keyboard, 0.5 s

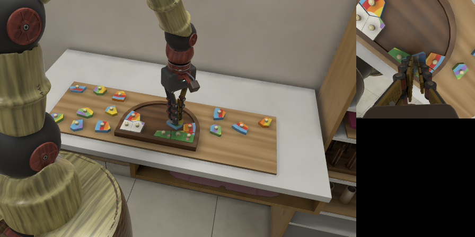R 32 694 790, 1 100 0, 84 -1 54, 9. Base. Camera 792, 4 67 75, 100 -5 0

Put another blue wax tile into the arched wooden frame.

> a76 f18 w8 q24 x9
